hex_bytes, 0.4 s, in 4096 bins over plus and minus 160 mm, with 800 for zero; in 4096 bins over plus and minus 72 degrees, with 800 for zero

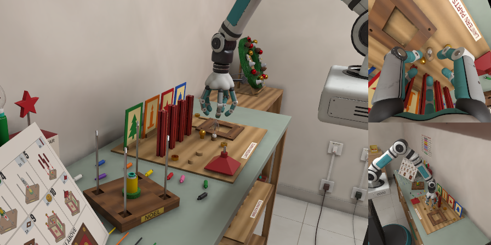R 148 400 1254, 0 100 0, -57 0 -82, 60, tips 0 -38 147, 37 -11 146, 22 31 147, -22 31 147, -36 -12 146. Base. Camera 526, 2 34 94, 100 -6 0

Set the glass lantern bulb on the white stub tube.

802805A59800800800B488008628067AE81E8097BF7B18018407AA80584F820809800800800
